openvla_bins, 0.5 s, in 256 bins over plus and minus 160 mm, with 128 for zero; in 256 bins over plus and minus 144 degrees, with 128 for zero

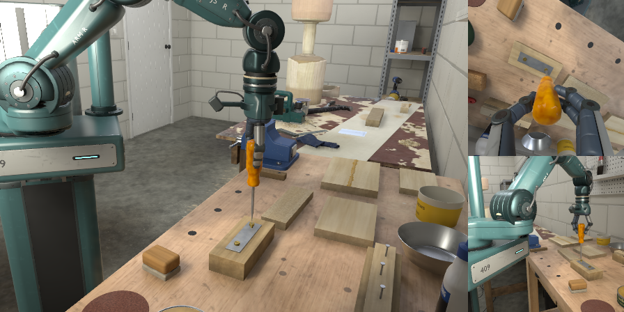R 41 4 691, -3 94 33, -6 -33 94, 19, tips 0 -17 122, 10 18 122, -10 15 122. Camera 417, 3 -94 -33

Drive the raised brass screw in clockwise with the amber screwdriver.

128 131 128 128 128 128 10 128 128 128 128 128 128 128 128 128
